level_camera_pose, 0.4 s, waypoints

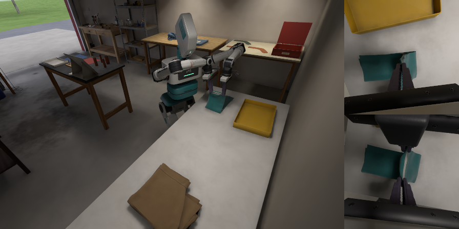R 296 720 1249, 22 97 -4, -57 9 -82, 6. L 384 720 1188, 0 100 1, -57 0 -82, 6. Base. Camera 872, -3 61 79, 100 5 0
R574680562522597496443509418006 L596680547500600501443500418006 B500500500

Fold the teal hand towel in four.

R572680560522597495441509420006 L594680544500600500443500418005 B500500523
